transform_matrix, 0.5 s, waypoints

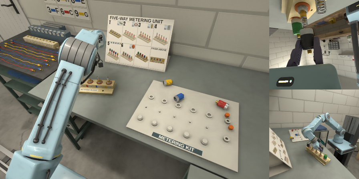R 561 248 121, -61 36 -70, -50 -86 -1, 28. Base. Camera 118 -313 599, 63 33 -70, 42 -91 -5
matrix: 0.610 -0.502 -0.613 0.561 -0.350 -0.865 0.361 0.248 -0.711 -0.006 -0.703 0.121; gripper: 0.028
base: 0.000 0.000 0.000

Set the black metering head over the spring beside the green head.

matrix: 0.622 -0.502 -0.601 0.562 -0.365 -0.865 0.345 0.248 -0.693 0.005 -0.721 0.103; gripper: 0.020
